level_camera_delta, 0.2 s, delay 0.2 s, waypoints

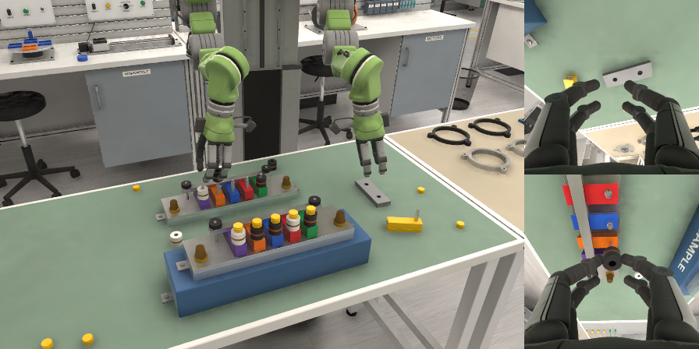R -123 556 927, -19 98 -8, 36 0 -93, 22, tips 18 -18 146, 18 20 148, -18 27 147, -18 -27 147. L 277 566 974, 22 98 -1, 2 0 100, 34, tips 18 25 147, 18 -25 147, -18 -24 147, -18 25 147. Base. Camera 680, 0 52 85, 100 0 0

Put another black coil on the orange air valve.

R499505502500500500487t500504499i500495499m500500500r500502500 L500500500500500501501t500500499i500500500m500500500r500500500 B500500500
